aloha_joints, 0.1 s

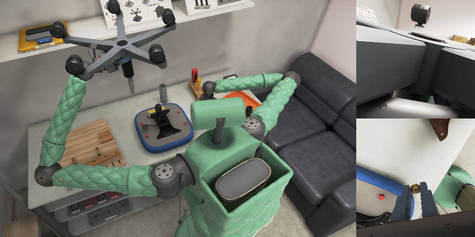R joints 83 74 -93 134 -98 85 122, 542 -338 991, -1 0 -100, -88 -47 1, 16. L joints 82 55 -33 120 144 -45 -20, 532 148 1636, -4 -100 6, -100 4 0, 49. Torso joints 730. Base. Camera -406 457 2251, 58 -34 -74, -53 -85 -3
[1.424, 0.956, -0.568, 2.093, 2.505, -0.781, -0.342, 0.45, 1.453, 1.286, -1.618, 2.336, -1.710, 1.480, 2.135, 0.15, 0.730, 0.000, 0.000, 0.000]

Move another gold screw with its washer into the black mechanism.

[1.433, 0.955, -0.569, 2.091, 2.505, -0.783, -0.337, 0.36, 1.466, 1.148, -1.629, 2.323, -1.711, 1.482, 2.138, 0.13, 0.731, 0.000, 0.000, 0.000]
